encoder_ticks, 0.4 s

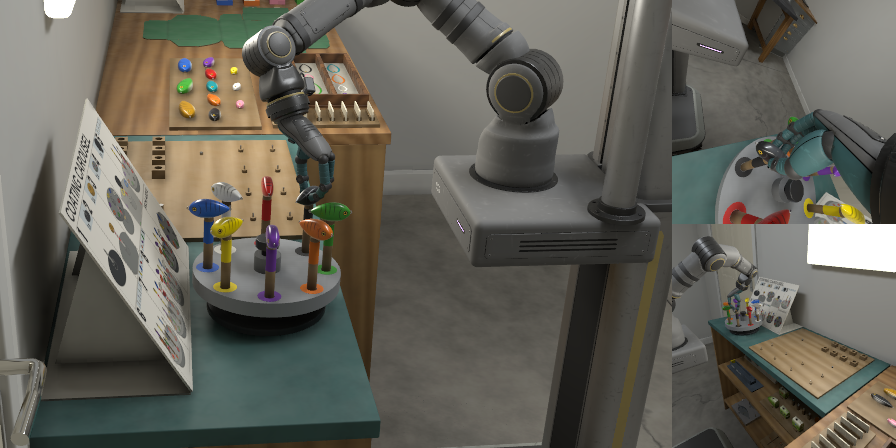R joints 38 50 68 94 -13 70 -97, 424 144 165, 5 -5 -100, -57 82 -7, 10, tips 12 26 104, 20 48 105, 6 49 104. Torso joints 582. Base. Camera 619 1561 785, -15 -89 -43, -99 14 5
2478,2613,2818,3121,1896,2843,948,10,12,26,104,20,48,105,6,49,104,582,0,0,2048

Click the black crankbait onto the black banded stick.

2478,2610,2818,3116,1897,2851,948,0,14,37,101,19,45,104,5,46,103,581,0,0,2048
